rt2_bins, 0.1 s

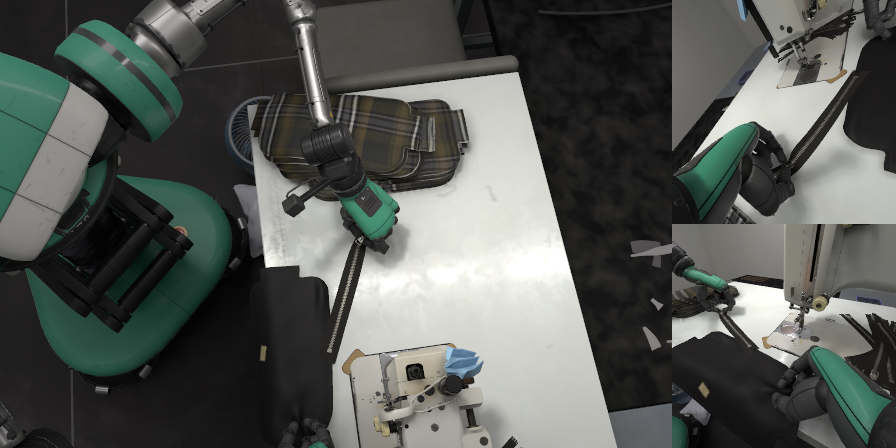R 644 -33 14, -46 34 -82, 59 80 0, 1, tips 17 35 124, 16 57 125, 6 44 72, -10 40 65, -21 39 58. L 538 275 9, 0 -8 -100, -100 4 -1, 1, tips 17 -34 107, 19 -55 109, 7 -45 63, -10 -43 56, -22 -42 51. Camera 689 -15 1076, -18 25 -95, 80 60 1

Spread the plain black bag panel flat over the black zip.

0 128 128 128 128 128 128 255 128 128 128 128 128 128 128 128 128 128 128 128 128 128 128 134 136 128 132 127 116 254 128 128 128 128 128 128 128 128 128 128 128 128 128 128 128
